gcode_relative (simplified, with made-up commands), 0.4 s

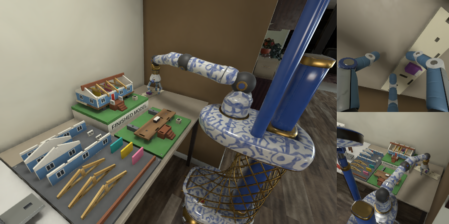R 690 -170 54, 1 -1 -100, 99 -17 1, 62, tips 0 -39 146, 34 20 147, -34 20 147. Base. Camera 52 821 558, 39 -77 -51, -87 -48 7

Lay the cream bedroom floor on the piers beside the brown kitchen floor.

G91 G1 X1.5 Y-2.9 Z-7.9 A0.2 B0.1 C1.1 S61.2
